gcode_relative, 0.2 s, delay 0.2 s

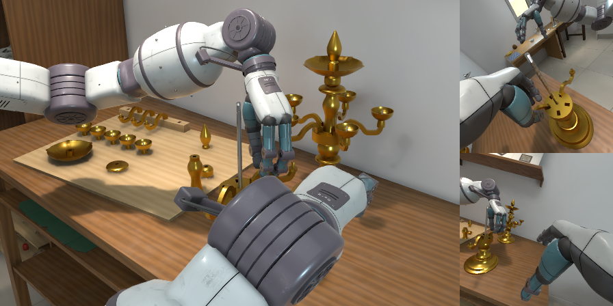R 603 -498 277, 29 43 -86, 88 23 41, 119, tips 21 -14 152, 30 130 154, 6 130 155. L 741 -174 212, -8 -6 -99, 7 100 -6, 23, tips 22 -36 153, 34 -79 155, 9 -79 154. Base. Camera 236 -939 664, 44 79 -42, 86 -50 -3

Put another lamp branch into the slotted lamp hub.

T2 G91 G1 X-1.1 Y50.9 Z11.7 A-0.4 B-0.5 C1.6 S26.0
